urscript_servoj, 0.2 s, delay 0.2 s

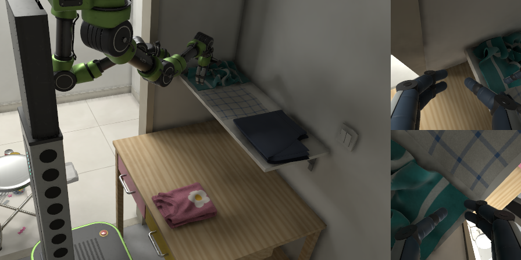R joints -31 44 54 9 -60 167, 673 156 1128, -1 0 -100, -73 -68 1, 28, tips 0 -23 146, 12 22 147, -12 22 147. L joints -5 -14 130 -3 -50 148, 520 243 1166, 49 35 -80, 83 -47 31, 28, tips 0 23 146, 12 -22 146, -12 -22 147. Torso joints 842. Base. Camera -280 -1381 2104, 43 69 -58, 88 -46 10
servoj([-0.5454, 0.7717, 0.9452, 0.1516, -1.0430, 2.9122]) # right
rq_move(199) # right
set_thumb([0.000, -0.023, 0.146]) # right
set_index([0.012, 0.022, 0.147]) # right
set_middle([-0.012, 0.022, 0.147]) # right
servoj([-0.0861, -0.2519, 2.2626, -0.0554, -0.8643, 2.5865]) # left
rq_move(199) # left
set_thumb([0.000, 0.023, 0.146]) # left
set_index([0.012, -0.022, 0.146]) # left
set_middle([-0.012, -0.022, 0.147]) # left
set_torso([0.842])
set_base([0.000, 0.000, 0.0000])

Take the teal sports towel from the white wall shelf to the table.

servoj([-0.5450, 0.7868, 0.9121, 0.1561, -1.0313, 2.9105]) # right
servoj([-0.0852, -0.2523, 2.2636, -0.0570, -0.8661, 2.5863]) # left
